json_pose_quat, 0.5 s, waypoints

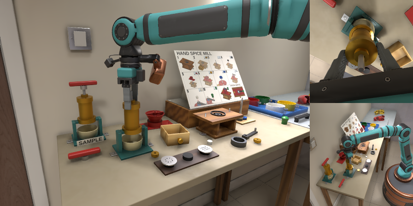R 440 654 177, 0 0 -100, 95 -31 0, 59. Camera -158 638 344, 96 -10 -27, -10 -99 1
{"arm": {"position": [0.440, 0.654, 0.177], "rotation": [0.001, -0.809, -0.588, 0.001], "gripper": 0.059}}

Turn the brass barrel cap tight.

{"arm": {"position": [0.440, 0.653, 0.175], "rotation": [0.001, -0.773, -0.634, -0.002], "gripper": 0.069}}
